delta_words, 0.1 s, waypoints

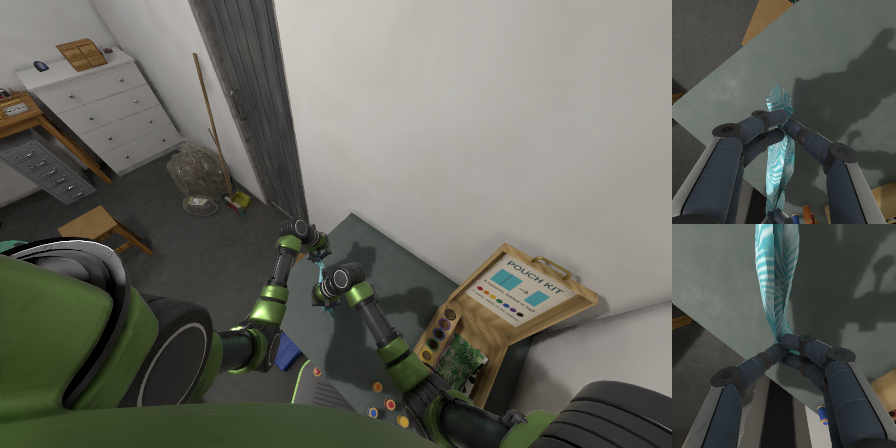R -34 851 246, -1 100 0, 98 1 17, 0, tips 0 -7 144, 12 5 145, -12 5 144. L -68 851 433, 1 100 0, 98 -1 17, 0, tips 0 8 145, 12 -5 144, -12 -6 145. Base. Camera 1016, 0 82 58, 100 0 0

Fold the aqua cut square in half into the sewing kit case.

R right 1 near 1t500500500i500499499m500499500 L right 0 ccw 1t500498499i500501499m500502499 B498500452
